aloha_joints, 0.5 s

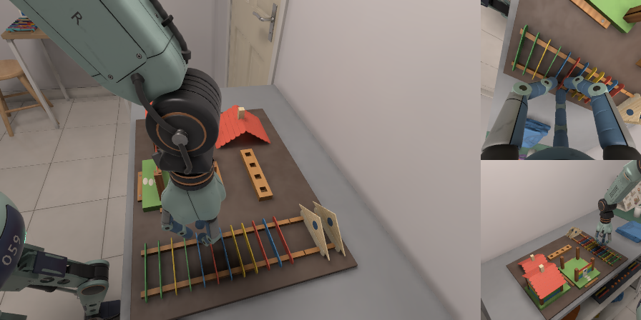R joints 13 25 113 3 35 -15, 425 -104 915, 0 0 -100, 100 0 0, 13, tips 0 -15 147, 12 7 146, -13 7 147. Torso joints 283. Base. Camera 409 -334 1320, 25 67 -70, 96 -27 8
[0.231, 0.432, 1.969, 0.049, 0.620, -0.268, 0.09, 0.000, -0.015, 0.147, 0.012, 0.007, 0.146, -0.013, 0.007, 0.147, 0.283, 0.000, 0.000, 0.000]

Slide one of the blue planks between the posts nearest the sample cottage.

[0.250, 0.567, 1.956, 0.048, 0.491, -0.290, 0.09, 0.000, -0.015, 0.147, 0.012, 0.007, 0.146, -0.013, 0.007, 0.147, 0.283, 0.000, 0.000, 0.000]
